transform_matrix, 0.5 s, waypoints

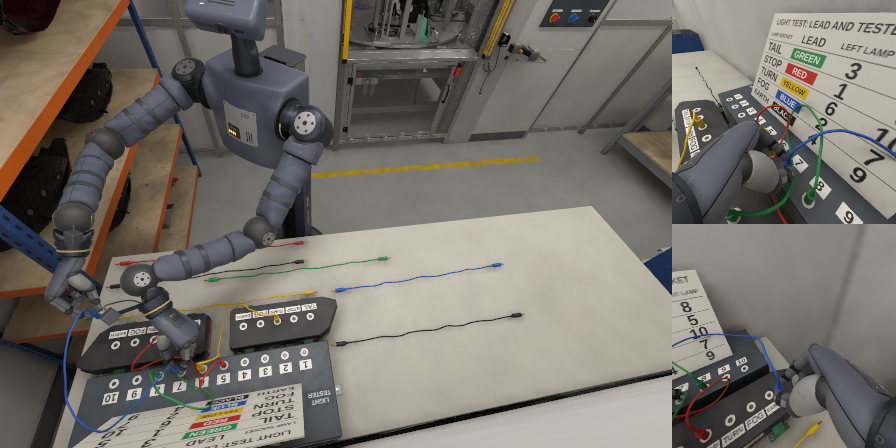R 721 22 182, 10 60 -80, 98 -17 0, 1, tips 14 35 125, 16 58 126, 6 45 64, -10 43 57, -21 41 52. L 708 259 125, 58 18 -80, 31 -95 0, 2, tips 14 -35 124, 16 -58 125, 6 -45 63, -10 -43 56, -22 -42 51. Base. Camera 681 621 908, -55 -26 -79, -50 86 6
right matrix: 0.138 0.985 0.104 0.721 0.784 -0.173 0.596 0.022 0.605 0.000 -0.796 0.182; gripper: 0.001; thumb: 0.014 0.035 0.125; index: 0.016 0.058 0.126; middle: 0.006 0.045 0.064; ring: -0.010 0.043 0.057; little: -0.021 0.041 0.052
left matrix: 0.757 0.309 0.575 0.708 0.249 -0.951 0.183 0.259 0.604 0.005 -0.797 0.125; gripper: 0.002; thumb: 0.014 -0.035 0.124; index: 0.016 -0.058 0.125; middle: 0.006 -0.045 0.063; ring: -0.010 -0.043 0.056; little: -0.022 -0.042 0.051
base: 0.000 0.000 0.000

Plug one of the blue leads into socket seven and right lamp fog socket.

right matrix: 0.138 0.985 0.104 0.721 0.784 -0.173 0.596 0.022 0.605 -0.001 -0.796 0.182; gripper: 0.000; thumb: 0.015 0.045 0.122; index: 0.018 0.047 0.123; little: -0.022 0.042 0.051
left matrix: 0.757 0.309 0.575 0.708 0.249 -0.951 0.183 0.259 0.604 0.005 -0.797 0.114; gripper: 0.000; thumb: 0.017 -0.055 0.117; index: 0.019 -0.040 0.118; little: -0.021 -0.042 0.051
